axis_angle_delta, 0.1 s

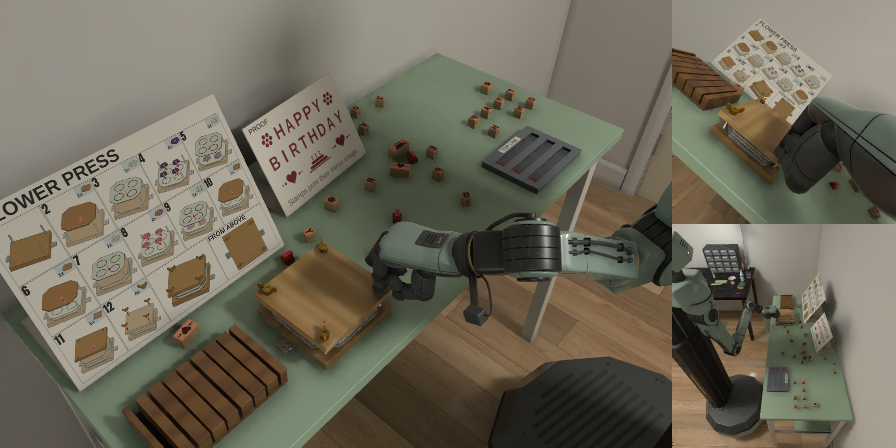R 301 507 77, 32 17 -93, 85 38 36, 0, tips 28 53 97, 23 57 149, 8 53 89, -13 48 80. Base. Camera -180 922 823, 60 -41 -69, -57 -82 -1

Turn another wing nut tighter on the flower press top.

position: -0.5 -0.6 0.7; rotation: -0.10 -0.51 -0.86 0.1; thumb: 0.1 0.1 0.0; index: -0.2 1.0 0.3; middle: 0.0 0.0 0.0; ring: 0.0 0.0 0.0
base: 0.0 0.0 0.0
